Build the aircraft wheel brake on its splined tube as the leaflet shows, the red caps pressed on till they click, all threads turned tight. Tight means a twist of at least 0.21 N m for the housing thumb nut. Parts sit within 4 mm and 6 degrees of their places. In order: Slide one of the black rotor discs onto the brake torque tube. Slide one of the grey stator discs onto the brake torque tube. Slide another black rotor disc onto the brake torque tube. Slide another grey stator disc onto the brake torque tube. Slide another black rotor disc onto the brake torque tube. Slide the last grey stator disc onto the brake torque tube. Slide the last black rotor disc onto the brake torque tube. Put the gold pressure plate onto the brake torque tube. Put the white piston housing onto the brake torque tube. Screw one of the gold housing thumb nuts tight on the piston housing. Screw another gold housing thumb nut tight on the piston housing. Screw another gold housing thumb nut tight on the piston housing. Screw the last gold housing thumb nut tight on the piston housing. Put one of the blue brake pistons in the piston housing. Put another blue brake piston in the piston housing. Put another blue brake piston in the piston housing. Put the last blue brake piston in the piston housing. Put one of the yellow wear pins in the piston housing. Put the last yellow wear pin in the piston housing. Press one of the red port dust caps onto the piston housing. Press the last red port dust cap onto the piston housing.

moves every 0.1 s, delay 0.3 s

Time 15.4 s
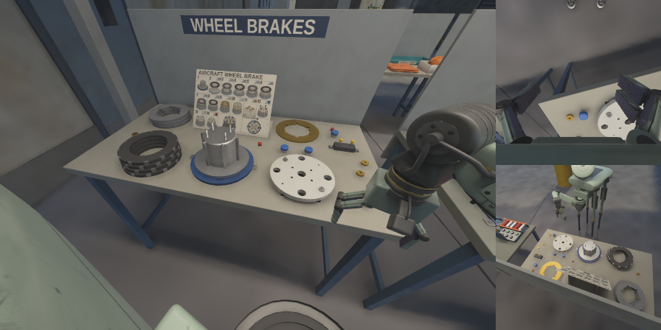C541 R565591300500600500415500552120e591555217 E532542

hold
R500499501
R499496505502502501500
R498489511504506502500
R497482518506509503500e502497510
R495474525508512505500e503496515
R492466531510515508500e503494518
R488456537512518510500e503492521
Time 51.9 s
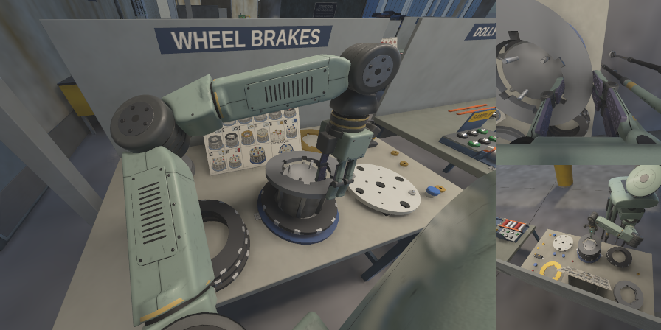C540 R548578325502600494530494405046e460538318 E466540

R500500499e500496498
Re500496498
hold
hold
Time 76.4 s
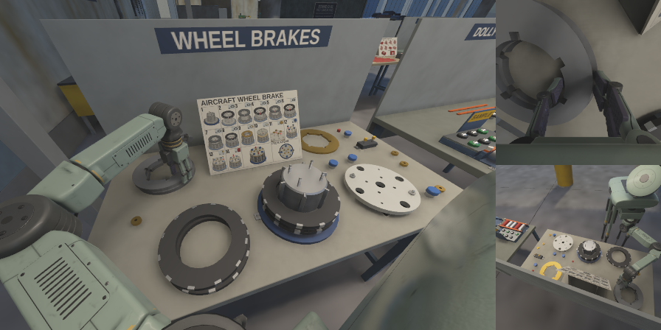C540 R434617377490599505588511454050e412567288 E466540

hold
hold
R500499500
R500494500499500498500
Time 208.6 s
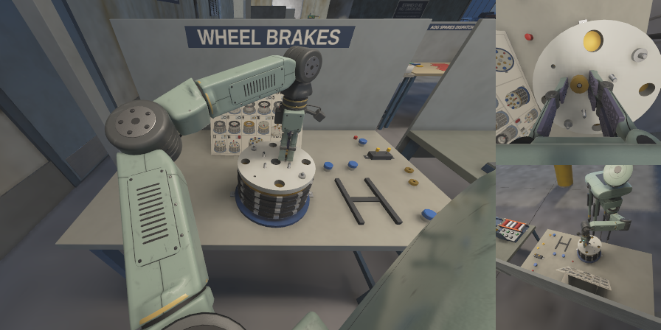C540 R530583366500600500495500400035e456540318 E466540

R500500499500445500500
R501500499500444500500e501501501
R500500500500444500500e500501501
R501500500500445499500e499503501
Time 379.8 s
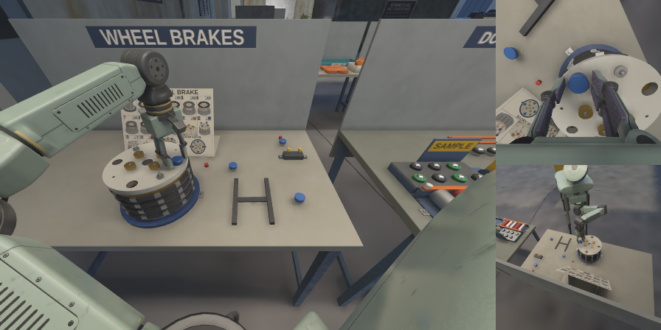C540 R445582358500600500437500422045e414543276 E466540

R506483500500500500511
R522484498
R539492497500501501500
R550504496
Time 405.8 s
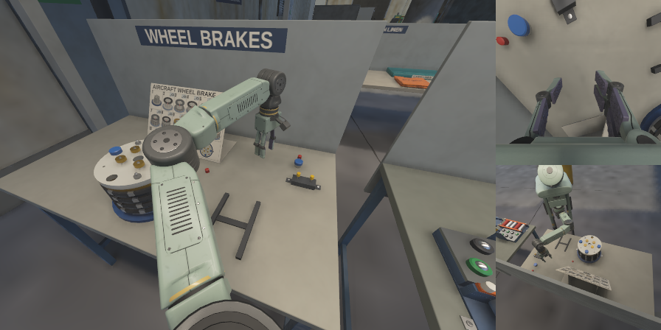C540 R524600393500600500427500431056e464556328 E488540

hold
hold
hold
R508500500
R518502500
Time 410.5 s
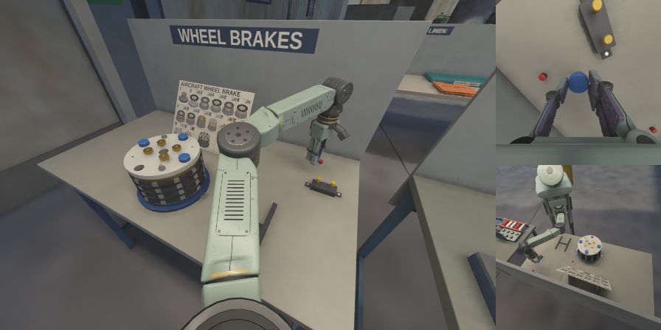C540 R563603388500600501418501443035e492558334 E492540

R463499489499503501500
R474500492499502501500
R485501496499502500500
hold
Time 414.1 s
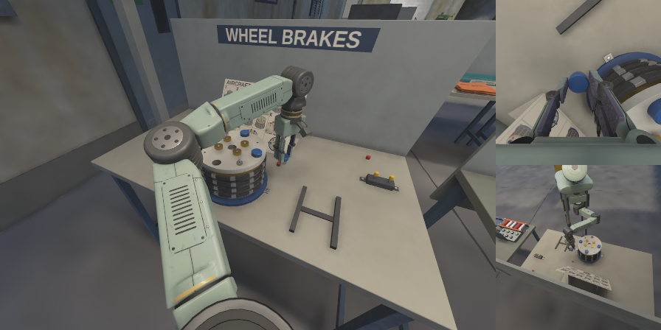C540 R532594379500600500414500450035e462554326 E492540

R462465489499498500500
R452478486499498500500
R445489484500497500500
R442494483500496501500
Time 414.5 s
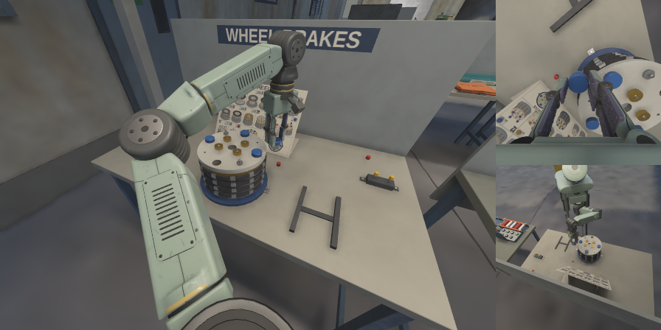C540 R521574376501600501415501448035e458545320 E492540

R443499483499497501500
R446503484499498500500e467500467
R449507485499498500500e470496463
R455509487500497500500e476500469
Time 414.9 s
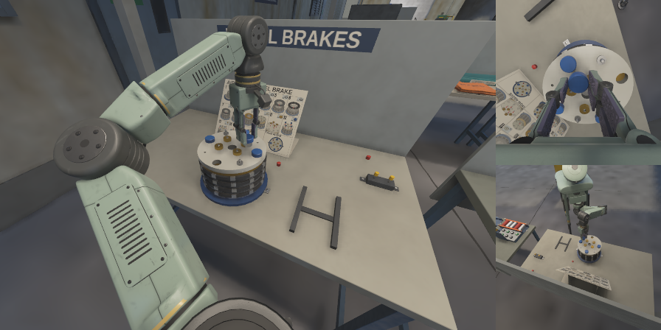C540 R497569369500600501417501444035e443544309 E492540

R470511492e483506481
R481511495
R492507498499500501500
R498502499
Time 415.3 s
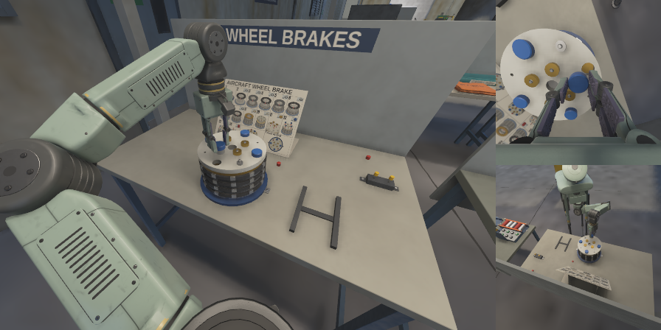C540 R476573363501600501419501441035e430544294 E492540

hold
hold
hold
hold
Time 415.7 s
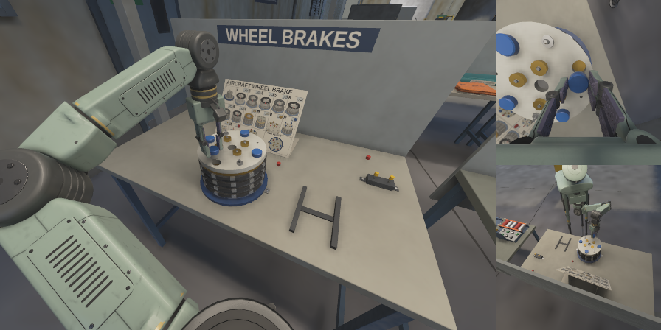C540 R473575362500600500419500441035e426546291 E492540

hold
R501500499500500500490
R502501497
R502502496
R502502496
R503501496
R504502495
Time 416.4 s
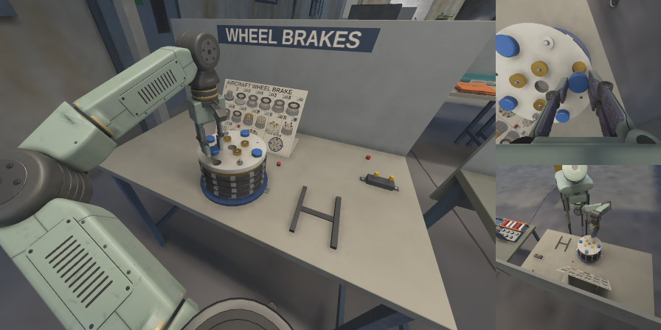C540 R473575361500600500419500441034e426546291 E492540

R503502495
R502503497
R501504498
R500505499
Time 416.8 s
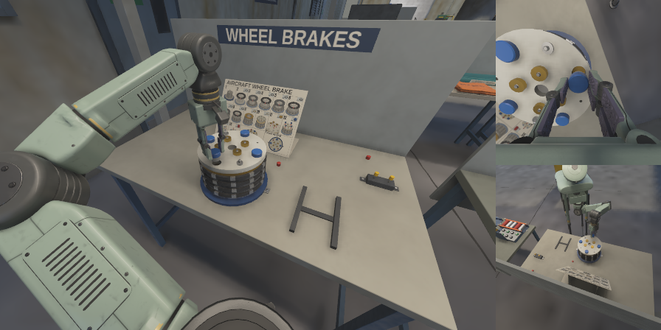C540 R475576359500600500419500441034e426546290 E492540

R500505500
R500505500
R500505500
R500505500
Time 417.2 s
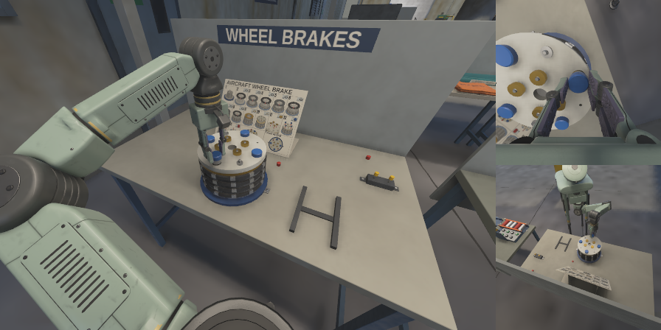C540 R475578358500600500419500441034e425547290 E492540

R500506500
R500507500
R500508500
R500508500
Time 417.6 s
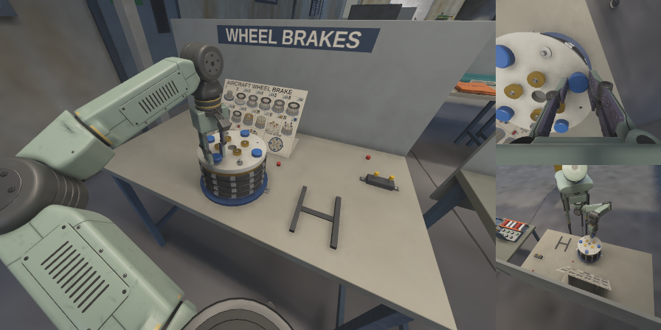C540 R475580358500600500419500441034e425548290 E492540

R500508500
R500509500
R500509500
R500510500
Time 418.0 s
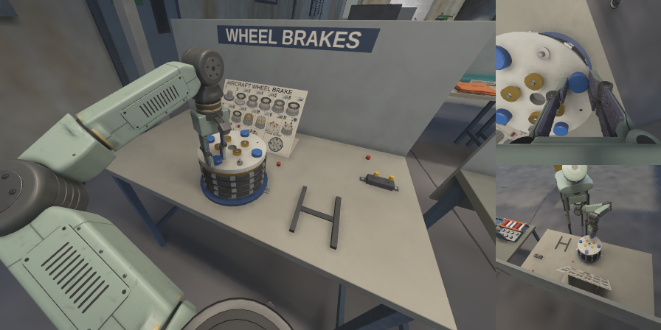C540 R475582358500600500419500441034e424549290 E492540

hold
hold
R499505500500500500511
R500501500
R500498500
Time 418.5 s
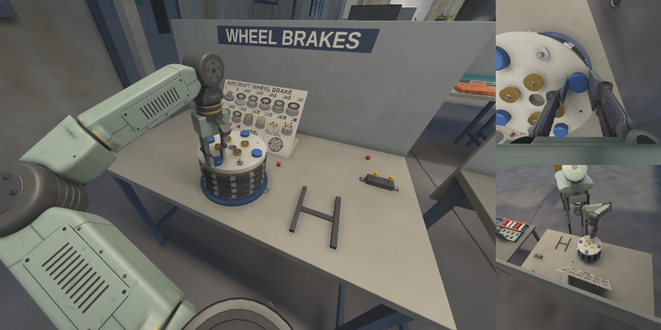C540 R475583359500600500419500441034e424550290 E492540

R500497500
hold
R500498500
R501490500
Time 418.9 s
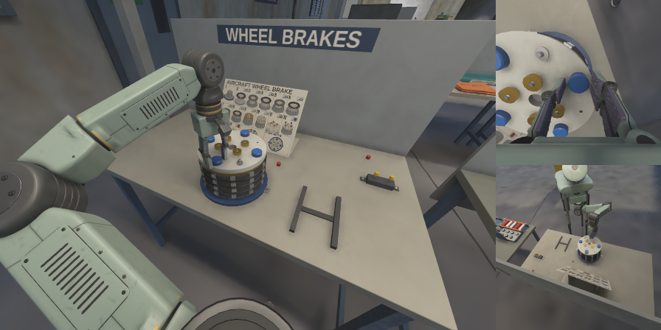C540 R475583358500600500419500441045e424550289 E492540

R505482501
R520480503
R537483504500501500500
R550491505
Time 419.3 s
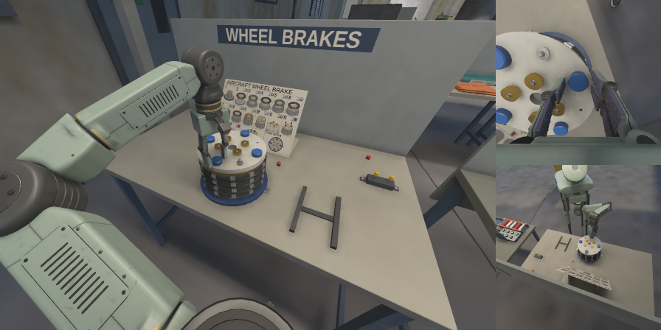C540 R475581358500600500419500441045e424549290 E492540

R558497506500502500500
R560502507
R560505507500501499500e534492528
R556514506500501499500
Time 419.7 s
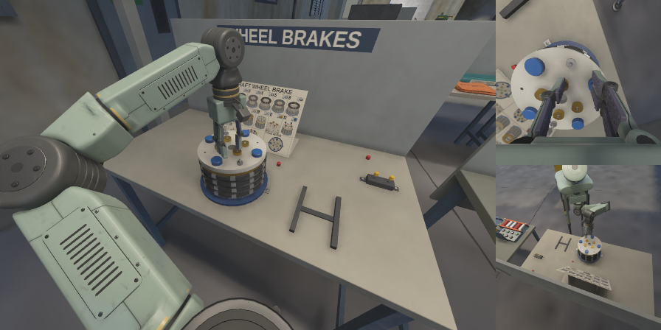C540 R490574360500600500419500441045e432543297 E492540

R552523505500502500488
R538534504
R525541503
R514535502
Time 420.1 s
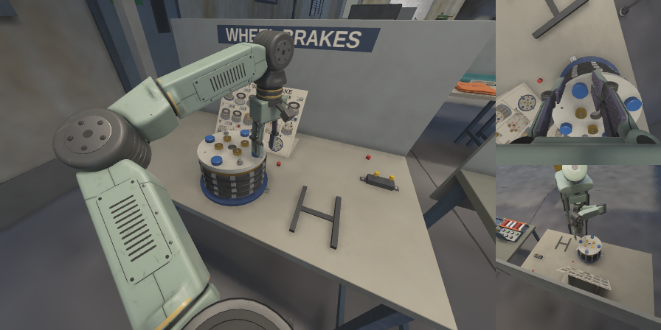C540 R516576363500600500418500443045e447540310 E492540

R508524501
R504512501
R501504500
hold
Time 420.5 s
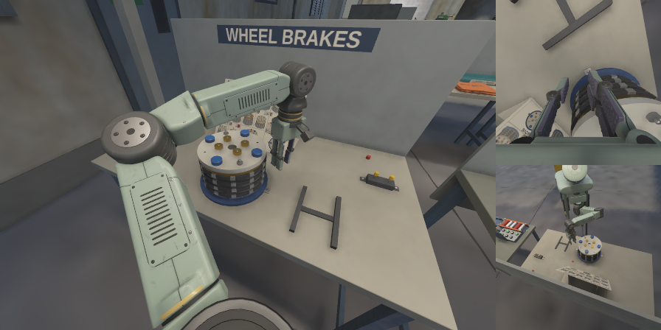C540 R528592364499600499417499444033e453546317 E492540

hold
hold
B500497500
B500492500
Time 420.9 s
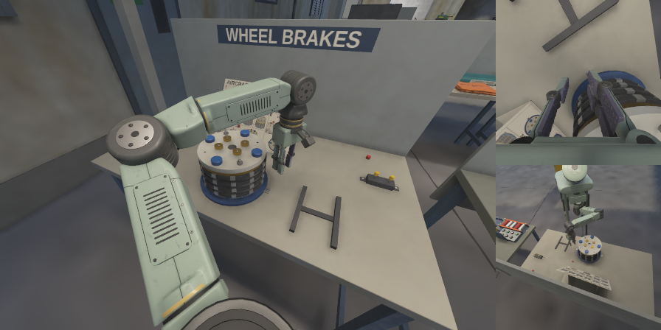C540 R529595364500600500417500444033e453547318 E492540

B500485500
B499479500
B499474501
B499469501
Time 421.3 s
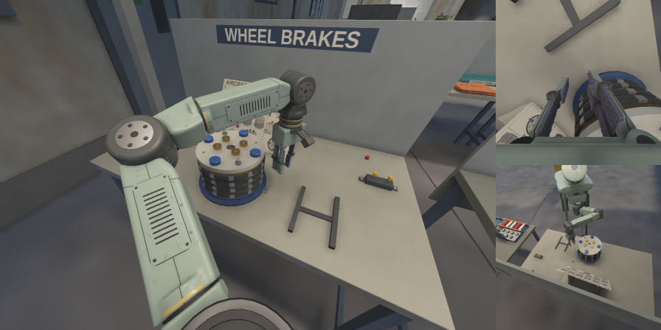C540 R529595364500600500417500444033e452547318 E492540

B500465501
B499462500
B499461500
B499460501
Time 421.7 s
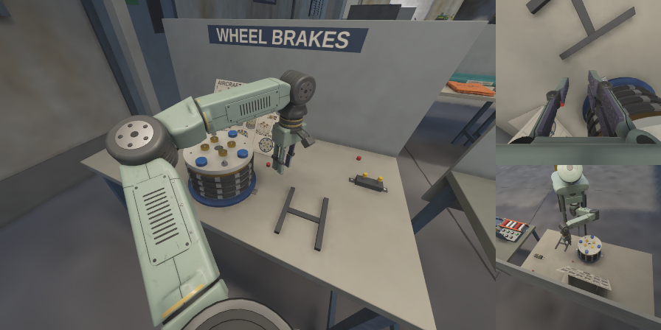C540 R529595364500600500417500444033e451547318 E492540

B499459501
B499459501
B499460501
B499464501
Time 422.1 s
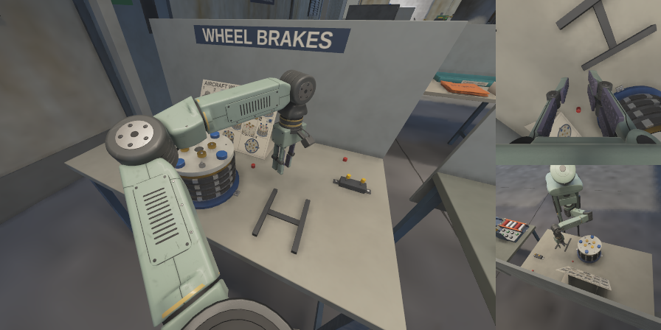C540 R529595364500600500417500444033e451547318 E492540

B499467500
B500471500
B500475500
B500480501
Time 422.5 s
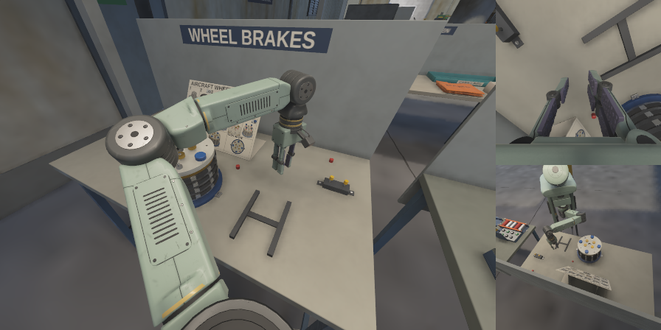C540 R529595364500600500417500444033e451547318 E492540

B499486500
B500492500
hold
hold
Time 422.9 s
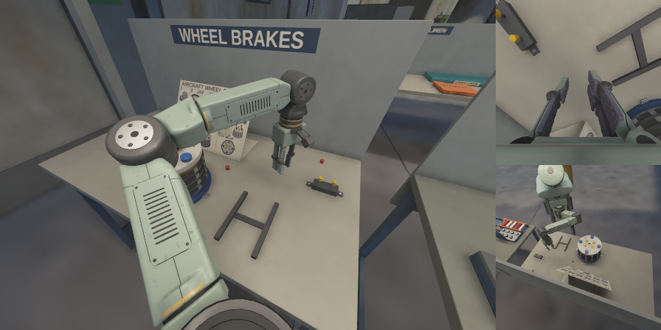C540 R529595364500600500417499444033e452547318 E492540

hold
hold
hold
R508501501
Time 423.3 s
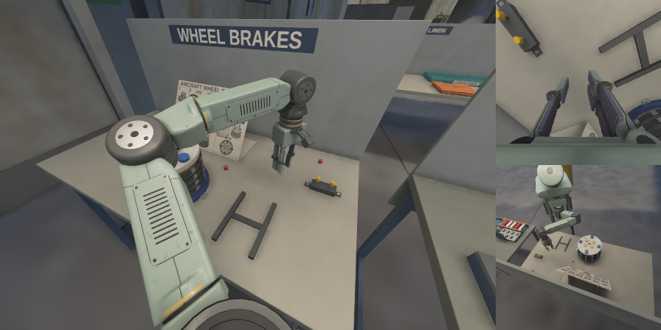C540 R529595364500600500417500444033e453547318 E492540

R517504502500499500500
R528509503500498500500
R537512504500497500500
R545514505500497500500
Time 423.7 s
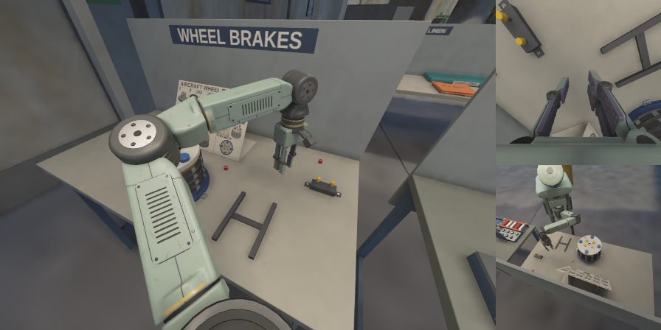C540 R532595364500600500417500444033e454547319 E492540

R549516506501497500500
R546516505501497500500
R539513504500497499500
R529509504
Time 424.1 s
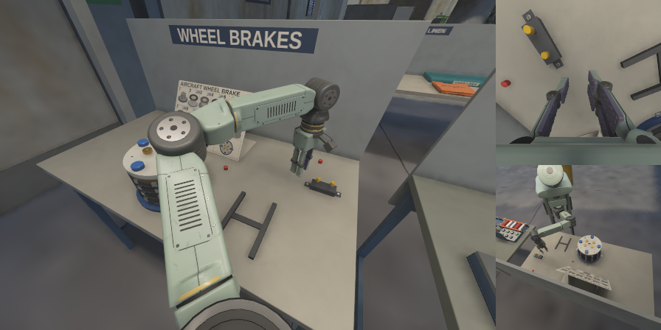C540 R549601366499600499420499441033e466549325 E492540

R520506503501499500500
R510503501
hold
hold
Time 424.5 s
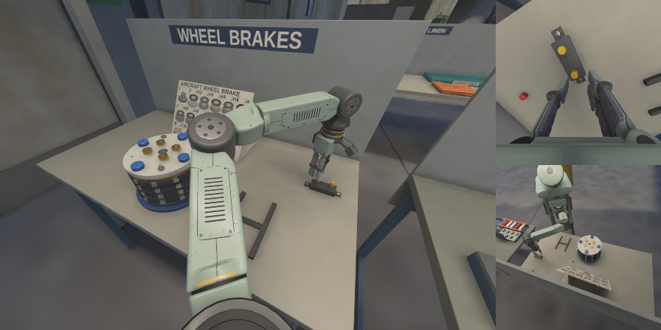C540 R564606368500600499422499438033e481551331 E492540

hold
hold
R499507500500500500490
R499513499
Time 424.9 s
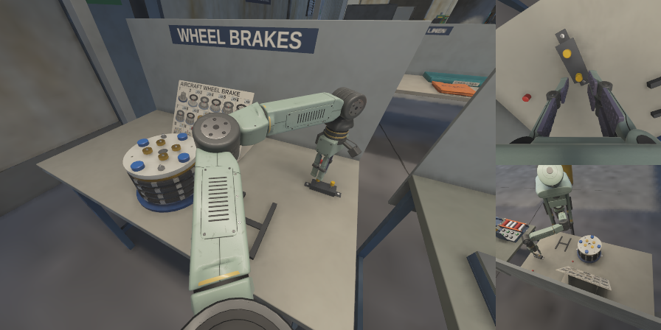C540 R565606368499600500422500438033e484552331 E492540

R499516499
R499514499
R500509500
R500503500
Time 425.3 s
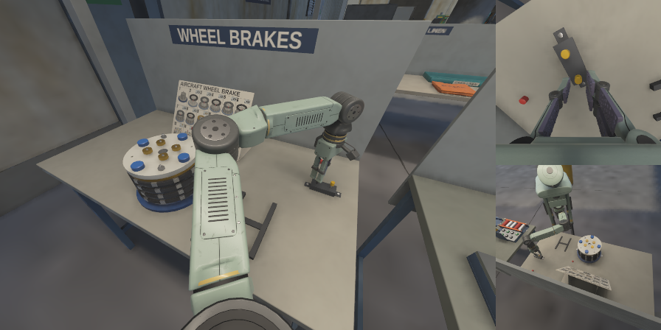C540 R565610368499600500422500438024e483553332 E492540

R500500500
hold
hold
hold
R500500500500500500486
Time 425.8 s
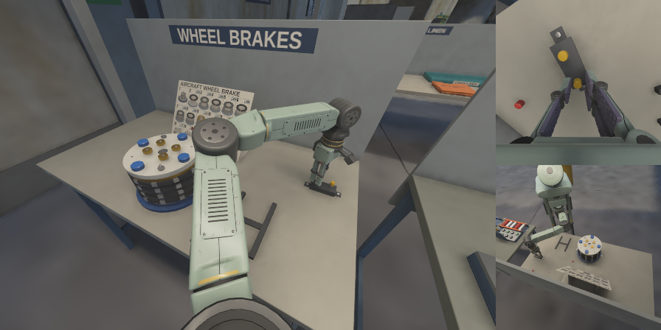C540 R565613368499600500422500438023e482555332 E492540

hold
hold
hold
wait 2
R500499500500500500497
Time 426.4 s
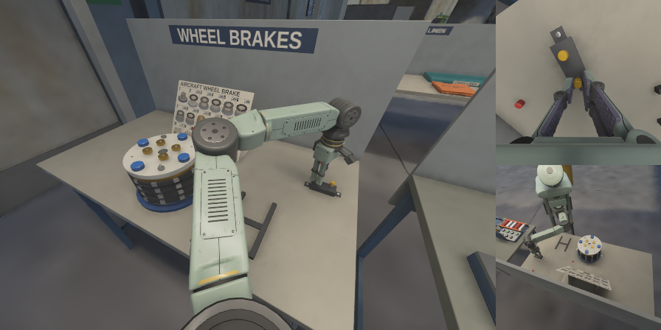C540 R565613368499600500422500438013e482555332 E492540

R500499500500500500497
R500494500
R500485500
R499475500
R498466500
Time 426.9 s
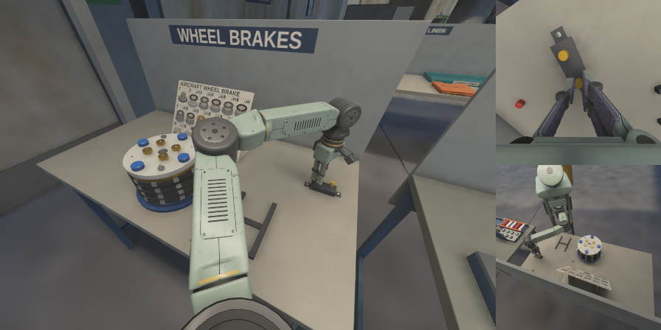C540 R565613368500600500422500438012e482555332 E492540

R486467501500499500500
R465473504500497500500
R448479506499495500500
R442482507499494500500
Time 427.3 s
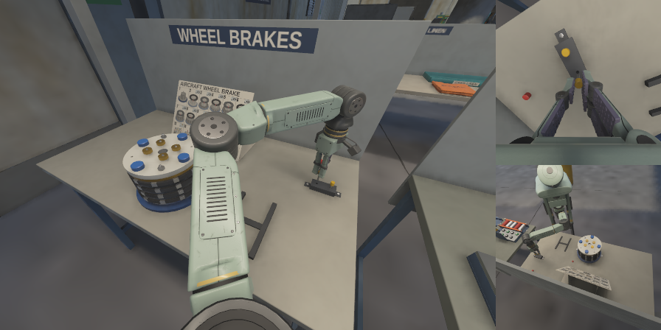C540 R564603368500600500422500438012e483550331 E492540

R441484507500495500500
R441485507500495500500
R442485507500494500500
R441485507499494501500
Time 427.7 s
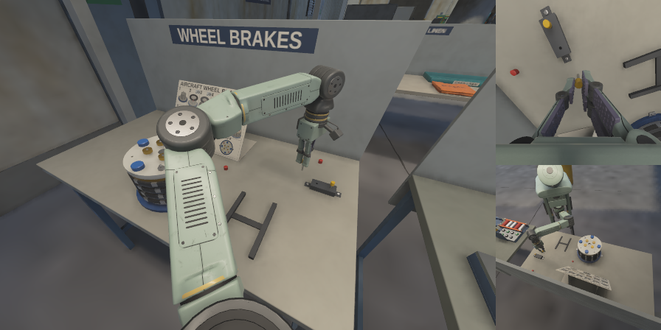C540 R545592370500600500426500433012e468546325 E492540

R442485507499495501500
R441485507500495500500
R441485507500495500500e476494478
R441485507500495501500
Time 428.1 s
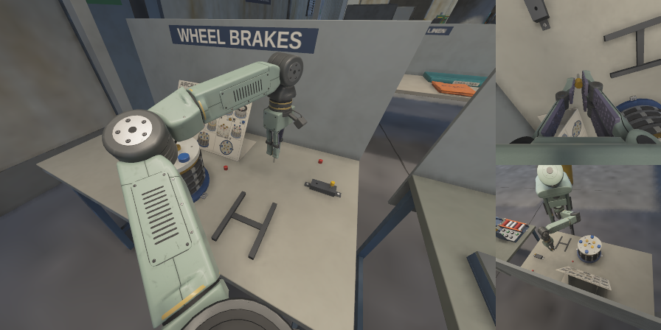C540 R519586373500600500432500427012e452544316 E492540

R443484507500495501500
R443485507500494501500
R441485507500494501500
R440486507500494500500
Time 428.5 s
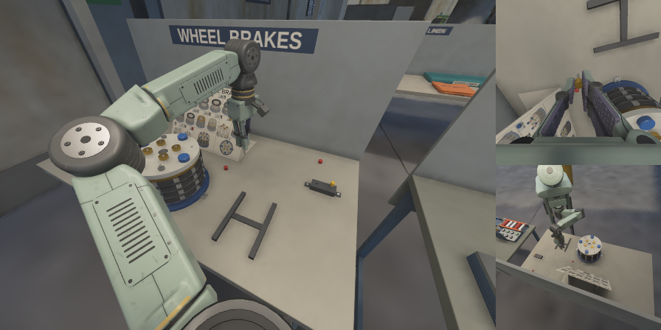C540 R493579376501600500437500422012e441542307 E492540

R444488507500495500500
R448492506500496501500
R459498505500497501500
R473504504500497501500
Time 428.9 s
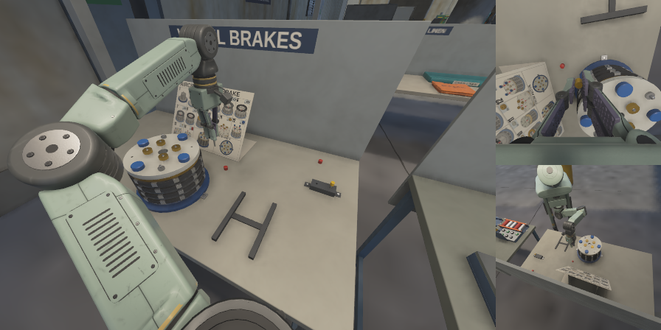C540 R468572379501600500445500417012e436542301 E492540

R486506502
R495504501
hold
hold
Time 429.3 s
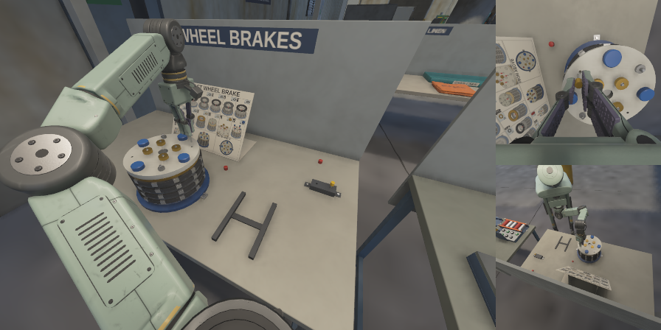C540 R449571382501600500449500414012e434543299 E492540

hold
hold
hold
hold
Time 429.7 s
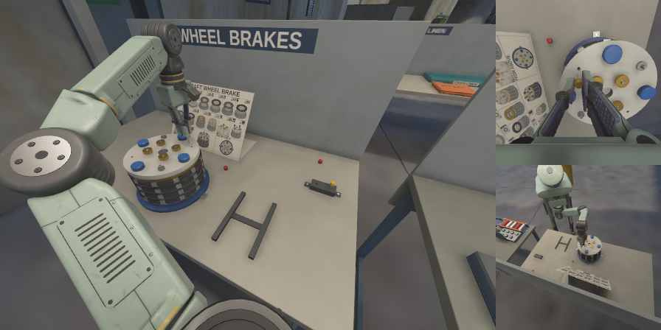C540 R448572382500600500449500414012e434543299 E492540

R501501499
R502502498
R503503497
R504503497
R503503498
R502504499
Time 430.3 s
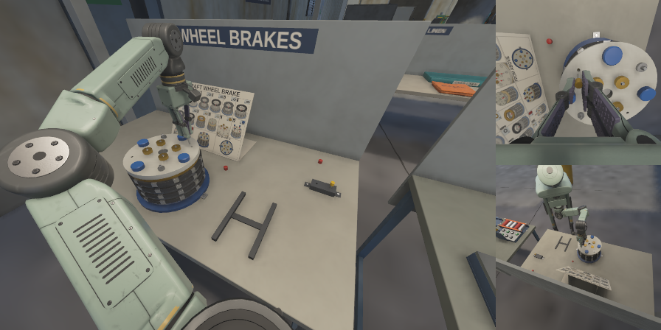C540 R449573381500600500449500414012e433543298 E492540

R501505499
R500505500
R500505500
R500505500
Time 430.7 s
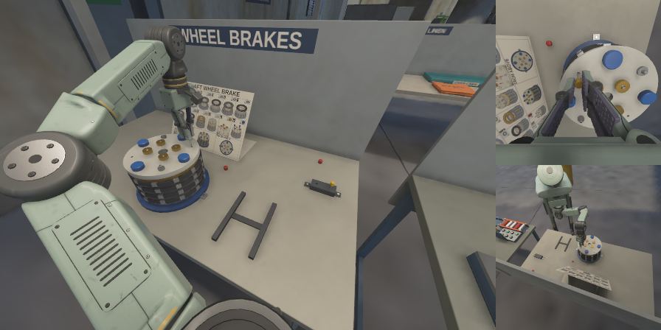C540 R450574380500600500449500414012e432544298 E492540

R500505500
R500505500
R500505500
R500505500
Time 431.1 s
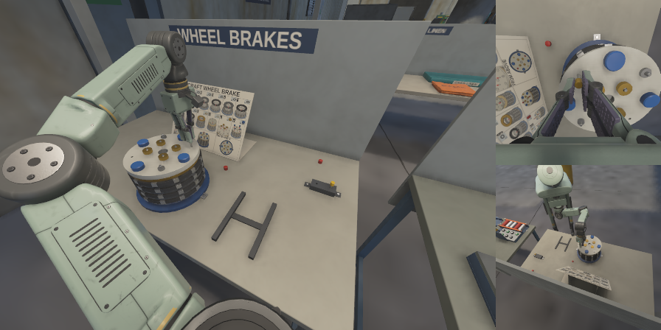C540 R450577380500600500449500414012e431545297 E492540

R500505500
R500506500
R500505500
R500500500500500500497
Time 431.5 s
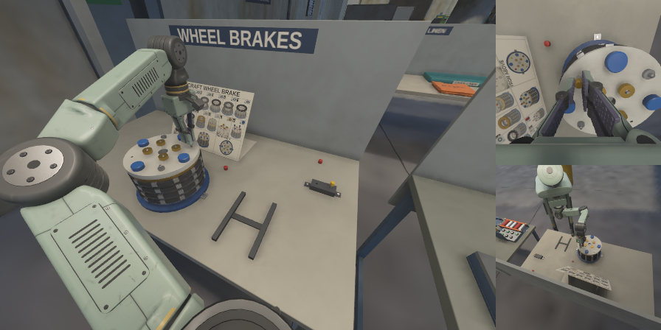C540 R450579380500600500449500414012e431546297 E492540

R500499500
hold
hold
hold
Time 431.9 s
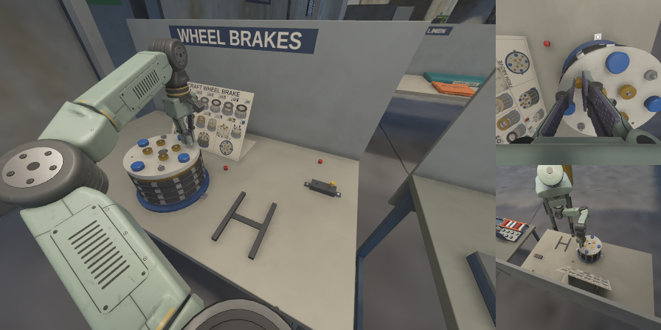C540 R450580380500600500449500414012e430546297 E492540

hold
R500499500500500500511
hold
R500499500
hold
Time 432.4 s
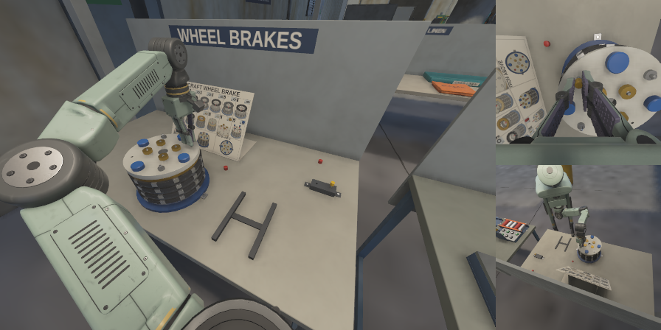C540 R450579380500600500449500414012e430546297 E492540

hold
hold
hold
hold
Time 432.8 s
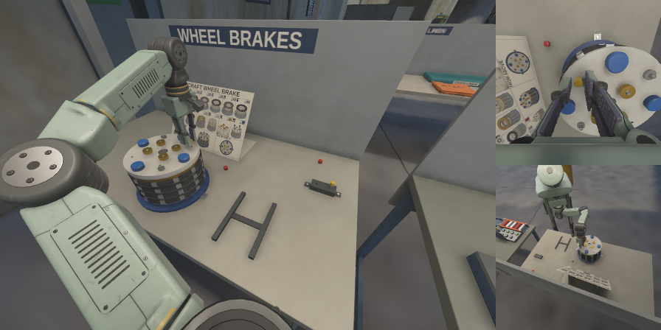C540 R450579380500600500449500414023e430546297 E492540

R500499500
R500493500
R502484500500500500510
R514484498500499500500
